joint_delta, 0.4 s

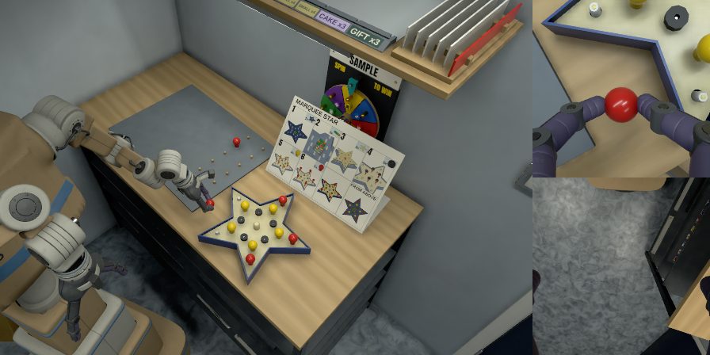R joints 128 -8 -99 78 -84 40 85, 346 -21 363, 0 0 -100, 0 100 0, 126, tips 0 -74 146, 0 74 147. L joints -12 30 -5 129 42 -102 105, 304 447 89, 29 27 -92, 65 -76 -1, 22, tips 0 20 146, 0 -19 146. Torso joints 626. Base. Camera 777 -189 1158, -25 58 -77, 91 41 1

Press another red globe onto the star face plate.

R500500501501500500502500 L609475393445440501543485t500487496i500518493 B500500500
